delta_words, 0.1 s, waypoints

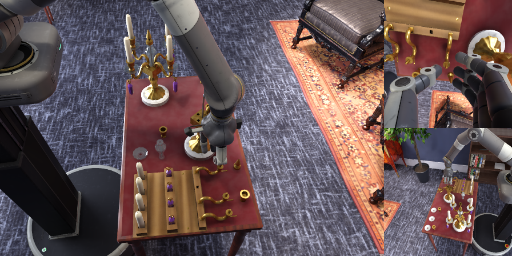R 92 772 524, 0 100 1, -19 -1 98, 22, tips 0 -24 176, 30 22 179, 0 21 178, -30 21 179. Base. Camera 917, 2 78 63, 100 -2 0

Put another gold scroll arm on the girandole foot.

R left 20 down 70 near 5 cw 5t500500500i500501500m500500500r500500500 B500500500
